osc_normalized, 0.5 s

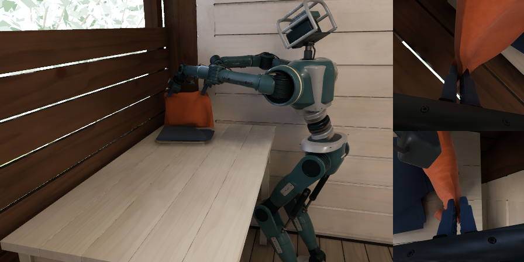R 626 63 1024, 49 -1 -87, 54 -78 31, 7. L 783 189 1019, 69 -4 -72, -49 70 -52, 7. Base. Camera -656 1616 1395, 63 -72 -29, -76 -65 -3

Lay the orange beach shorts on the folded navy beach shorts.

[-0.074, 0.109, -0.127, 0.000, 0.000, 0.000, 0.88, -0.078, 0.111, -0.123, -0.023, 0.026, -0.013, 0.93, 0.000, 0.000, 0.000]
